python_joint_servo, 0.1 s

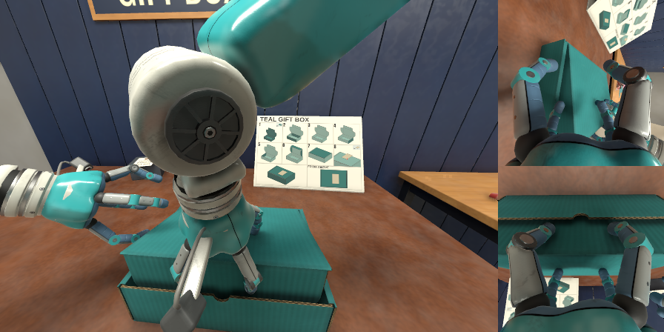R joints 105 11 -105 105 76 -64 80, 350 34 121, 30 -2 -95, 73 64 22, 94, tips 0 -55 123, 56 0 123, 0 53 123, -54 0 123. L joints 27 69 -51 125 46 -22 -133, 431 187 147, 54 -67 -51, 66 -4 75, 86, tips 0 49 123, 50 0 123, 0 -50 123, -49 0 123. Torso joints 500. Base. Head 0 22. Camera 169 0 331, 93 0 -37, 0 -100 0
right.servo_j([1.837, 0.185, -1.827, 1.824, 1.334, -1.109, 1.395])
right.gripper.move(0.094)
right.move_thumb(0.000, -0.055, 0.123)
right.move_index(0.056, 0.000, 0.123)
right.move_middle(0.000, 0.053, 0.123)
right.move_ring(-0.054, 0.000, 0.123)
left.servo_j([0.475, 1.202, -0.895, 2.177, 0.795, -0.391, -2.314])
left.gripper.move(0.086)
left.move_thumb(0.000, 0.049, 0.123)
left.move_index(0.050, 0.000, 0.123)
left.move_middle(0.000, -0.050, 0.123)
left.move_ring(-0.049, 0.000, 0.123)
torso.move(0.500)
base.move(0.000, 0.000, 0.000)
head.move(0.001, 0.383)

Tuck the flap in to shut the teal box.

right.servo_j([1.833, 0.186, -1.825, 1.827, 1.337, -1.105, 1.385])
right.gripper.move(0.099)
right.move_thumb(0.000, -0.058, 0.123)
right.move_index(0.059, 0.000, 0.123)
right.move_middle(0.000, 0.056, 0.123)
right.move_ring(-0.057, 0.000, 0.123)
left.servo_j([0.476, 1.201, -0.896, 2.176, 0.796, -0.391, -2.314])
left.gripper.move(0.085)
left.move_middle(0.000, -0.049, 0.123)
